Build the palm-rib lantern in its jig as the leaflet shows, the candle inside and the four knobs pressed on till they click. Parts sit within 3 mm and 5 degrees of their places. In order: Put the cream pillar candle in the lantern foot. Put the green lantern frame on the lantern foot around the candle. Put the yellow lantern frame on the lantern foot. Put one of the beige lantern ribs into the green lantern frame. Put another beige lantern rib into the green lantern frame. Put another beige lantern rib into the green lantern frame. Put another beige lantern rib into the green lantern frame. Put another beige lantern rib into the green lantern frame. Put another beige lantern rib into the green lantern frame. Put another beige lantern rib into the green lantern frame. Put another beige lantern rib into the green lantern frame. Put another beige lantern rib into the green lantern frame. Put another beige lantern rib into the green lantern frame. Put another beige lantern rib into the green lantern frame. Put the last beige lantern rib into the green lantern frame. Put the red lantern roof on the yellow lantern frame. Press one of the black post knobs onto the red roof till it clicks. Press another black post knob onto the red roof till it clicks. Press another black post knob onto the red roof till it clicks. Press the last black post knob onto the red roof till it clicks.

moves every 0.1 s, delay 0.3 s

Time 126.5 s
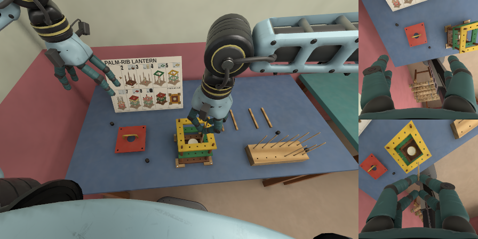C557 R516583304500600500587500451001t519492632i519509631m481508631r481493631e590519283 L436569328500600500599500484112t519566631i519434631m481434631r481566631e382540281

R501502499
R500506499
R500510499499500500500
R499511499
R500509499499500501500
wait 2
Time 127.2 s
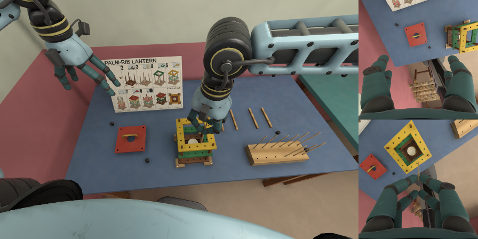C557 R516584304500600500587500451001t519492632i519509631m481508631r481493631e589520283 L436569328500600500599500484112t519566631i519434631m481434631r481566631e382540281

R501501498
hold
hold
hold
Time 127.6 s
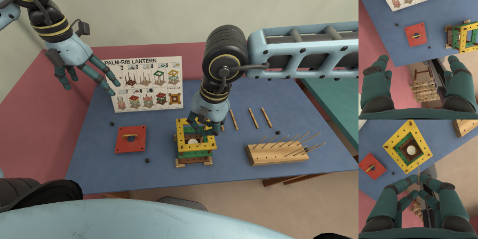C557 R516587304499600499587500451001t519492632i519509631m481508631r481493631e589521284 L436569328500600500599500484112t519566631i519434631m481434631r481566631e382540281

R501499499
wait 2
R498500498
R496501498
R494501498
R495502498
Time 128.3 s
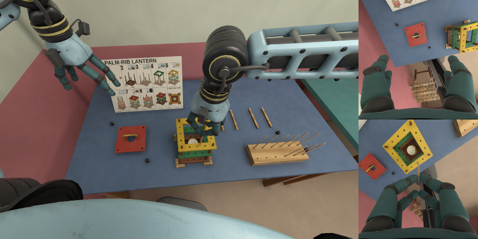C557 R516587304499600499587500451001t519492632i519509631m481508631r481493631e589521284 L436569328500600500599500484112t519566631i519434631m481434631r481566631e382540281

R496505498
R499511498
R500526498
R501540498
